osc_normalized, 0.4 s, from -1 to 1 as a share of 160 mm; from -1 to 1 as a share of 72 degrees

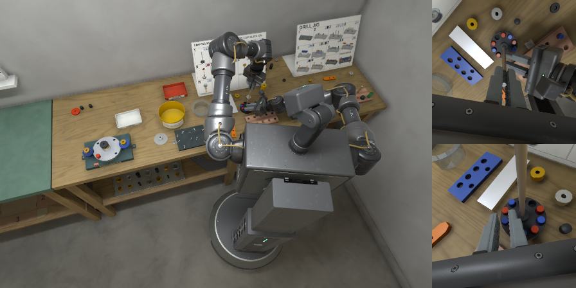R 547 103 56, 32 70 -64, 91 -42 0, 15. L 579 104 196, 0 0 -100, -56 -83 0, 7. Base. Camera -361 281 1244, 48 -1 -88, 7 -100 4

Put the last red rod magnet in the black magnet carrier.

[-0.021, -0.507, 0.016, -0.001, -0.001, -0.031, 0.61, -0.002, 0.000, 0.001, -0.001, 0.001, -0.159, 1.00, 0.000, 0.000, 0.000]
